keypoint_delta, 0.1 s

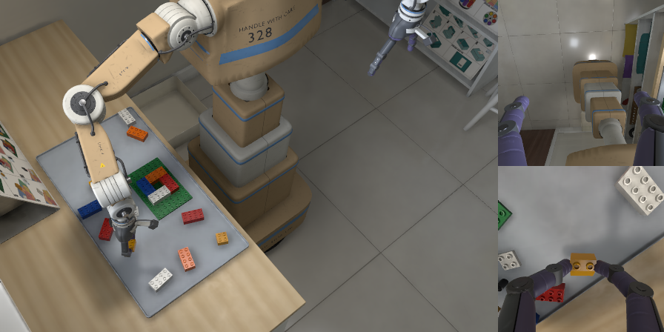R -253 1385 626, -1 100 -1, -8 -1 -100, 24, tips 0 -18 145, 0 23 146. L 428 972 974, 0 100 0, -78 0 -62, 126, tips 0 75 146, 0 -74 147. Base. Camera 1458, 5 84 54, 100 -6 0

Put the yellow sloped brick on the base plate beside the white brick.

R517494534489499485518500518t500530484i500454473 L500500500500500500500500500 B500500500
